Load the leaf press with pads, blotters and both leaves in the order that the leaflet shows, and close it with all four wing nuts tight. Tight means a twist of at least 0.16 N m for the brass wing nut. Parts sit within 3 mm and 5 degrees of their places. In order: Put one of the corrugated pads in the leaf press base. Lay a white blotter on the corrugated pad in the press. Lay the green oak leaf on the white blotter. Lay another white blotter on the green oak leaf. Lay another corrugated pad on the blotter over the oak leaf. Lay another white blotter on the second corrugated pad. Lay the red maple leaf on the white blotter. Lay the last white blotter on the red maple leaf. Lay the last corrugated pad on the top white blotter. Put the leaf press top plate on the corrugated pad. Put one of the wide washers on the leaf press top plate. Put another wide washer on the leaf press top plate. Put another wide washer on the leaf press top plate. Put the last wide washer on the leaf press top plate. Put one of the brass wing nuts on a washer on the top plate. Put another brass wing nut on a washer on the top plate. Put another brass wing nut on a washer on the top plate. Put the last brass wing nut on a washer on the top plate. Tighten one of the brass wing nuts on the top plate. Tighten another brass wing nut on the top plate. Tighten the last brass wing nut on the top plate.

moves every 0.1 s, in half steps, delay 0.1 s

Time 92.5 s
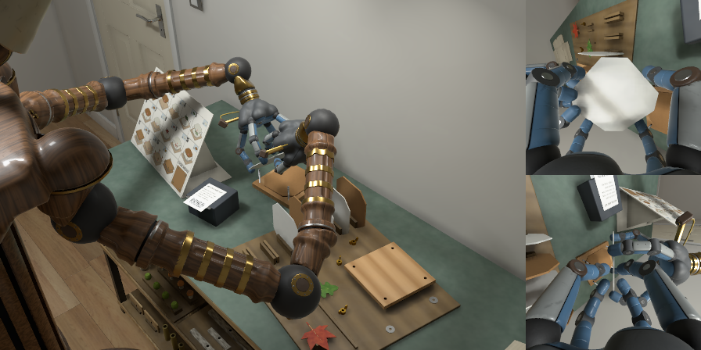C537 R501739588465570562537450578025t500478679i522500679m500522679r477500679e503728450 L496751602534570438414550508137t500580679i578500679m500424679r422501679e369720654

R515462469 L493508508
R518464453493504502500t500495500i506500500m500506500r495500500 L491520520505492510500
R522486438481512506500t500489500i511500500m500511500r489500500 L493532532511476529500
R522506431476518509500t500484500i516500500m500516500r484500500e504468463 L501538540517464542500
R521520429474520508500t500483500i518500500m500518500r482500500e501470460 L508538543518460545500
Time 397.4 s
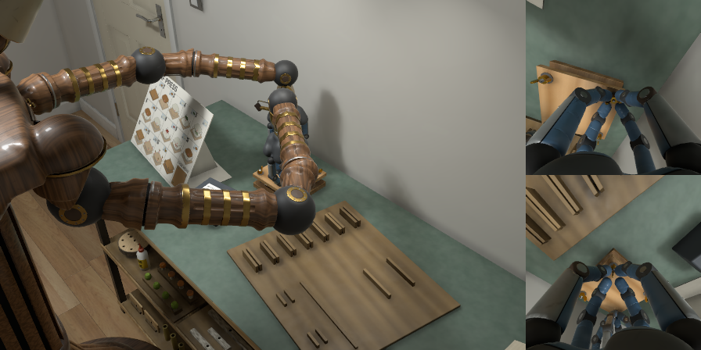C537 R506774604503600508429497570016t500482679i517500679m500518679r482500678e504710494 L509781651502600497483503599015t500518679i517500679m501483679r482500679e404692642

R496498499498408493500e504478506 L496498501503596497500m499500500e508508488
R498496499498408493500 L496498499501596496500
R498496499498408493500 L496496499501596496500t500499500
R497498501498408493500e504484508 L496498499501594496500e507506487
R497502501496416492500 L498494499503588497500m500501500
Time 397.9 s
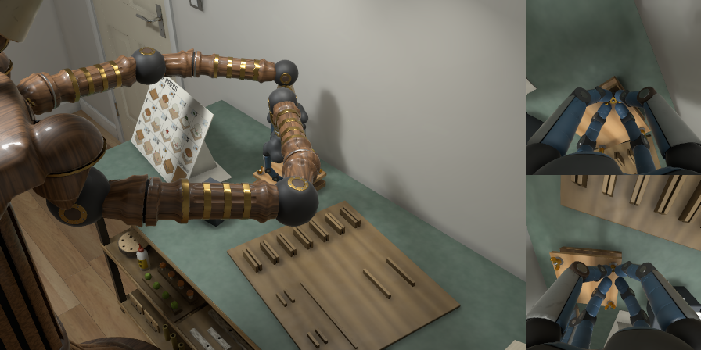C537 R506774604503600508401504490016t500482679i517500679m500518679r482500678e505705493 L508780652502600497568501574016t500518679i517500679m500482679r482500679e404693642

R497522501498448495500 L496472499503556497500
R497540501500488500500 L494456500501512498500
R497532501501538503500e494526506 L496464501498462499500
R497510501502578505500e494522506 L496486499497426503500t500501500e514496486
R497498501504594506500i500501500e494522506 L496498501497410503500t500501500e515500486
